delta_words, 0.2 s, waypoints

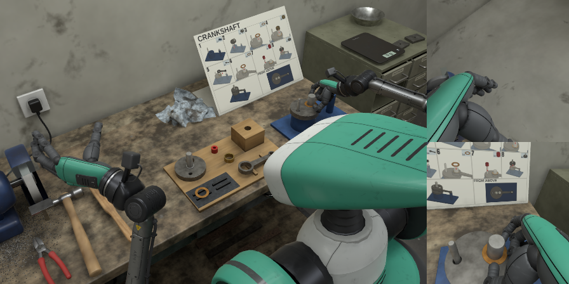R 308 850 1146, -51 86 -1, -7 -3 100, 22, tips 18 21 106, 17 72 108, 7 44 68, -10 41 60, -21 38 54. L -305 515 625, -36 -17 92, 92 11 38, 96, tips 15 12 123, 21 -106 124, 4 -106 125, -13 -107 122, -28 -104 102. Base. Camera 938, -2 66 75, 100 3 0

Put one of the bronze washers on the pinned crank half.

R right 0 open 5t499496501i500504500m500500500r500500500l500500500 L right 0 B500500500
